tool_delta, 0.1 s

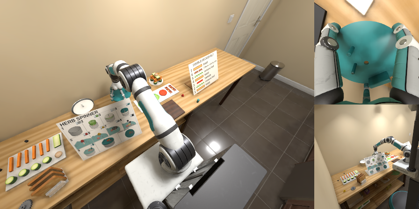R -325 722 688, -1 100 1, -95 -1 -31, 158, tips 0 -96 143, 91 -30 143, 56 77 143, -56 77 143, -92 -30 142. Base. Camera 1662, 0 79 61, 100 0 0

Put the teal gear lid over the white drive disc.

R500501494t500514505i473509508m485479507r516479508l525509508 B500500500
